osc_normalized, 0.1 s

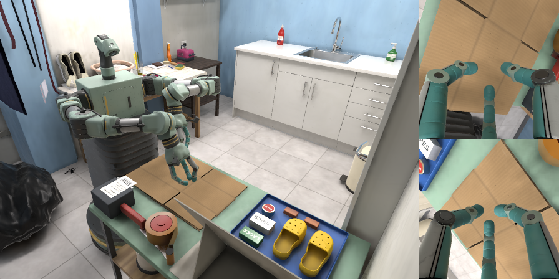R 702 -45 906, 38 18 -91, -82 -38 -42, 19, tips 0 -18 147, 15 9 146, -15 9 146. L 509 62 912, 37 -17 -91, 83 -38 41, 40, tips 0 28 147, 24 -14 146, -24 -14 146. Base. Camera 1335 -545 1544, -63 60 -50, 68 73 1

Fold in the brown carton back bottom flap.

[0.000, 0.000, 0.000, 0.000, 0.000, 0.000, 0.73, 0.000, 0.000, 0.000, 0.000, 0.000, 0.000, 0.000, 0.000, 0.000, 0.000, 0.000, 0.000, 0.000, 0.000, 0.000, 0.44, 0.000, 0.000, 0.000, 0.000, 0.000, 0.000, 0.000, 0.000, 0.000, -0.018, 0.143, -0.057]
